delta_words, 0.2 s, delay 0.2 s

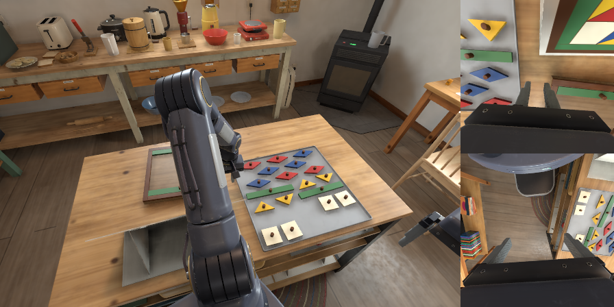R 356 405 113, 0 100 0, -47 0 88, 110. L -10 710 537, -1 100 3, -98 -1 -21, 27. Base. Head 62 46. Camera 803, 0 72 69, 100 0 0

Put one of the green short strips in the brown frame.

R right 0 L right 98 down 1 tipaway 1 ccw 1 B500500500
